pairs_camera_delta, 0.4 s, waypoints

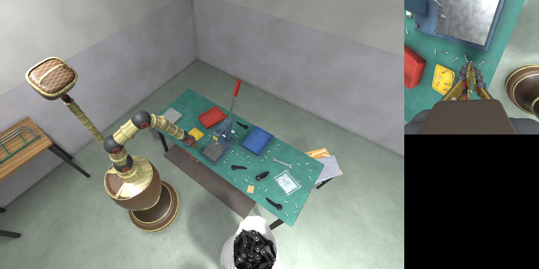R -56 102 1726, 30 32 90, -31 92 -23, 3. Base. Camera 2293, -4 -56 -83

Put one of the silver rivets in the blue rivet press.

position x=+25 y=-3 z=-22 rotation rx=+18.1 ry=+13.2 rz=+13.3 grip=-3 | base forward=+0 left=+0 turn_left=+0.0
